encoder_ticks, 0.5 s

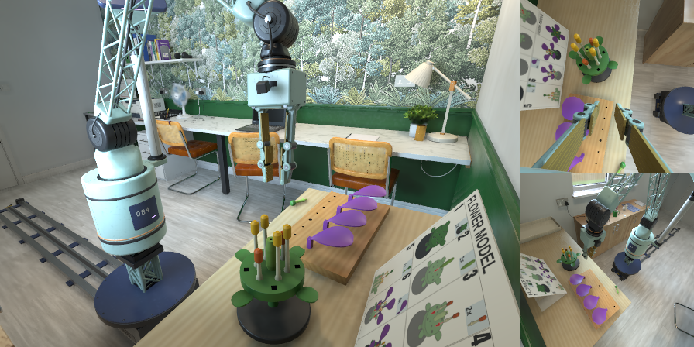R joints -3 29 97 -12 51 102, 813 -13 246, 7 -16 -98, -100 2 -7, 38. Torso joints 31. Camera 1133 -546 493, -53 76 -37, 83 56 -4
2013,2381,3156,1910,2623,3207,38,31

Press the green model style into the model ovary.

2003,2362,3281,2192,2481,3144,38,31
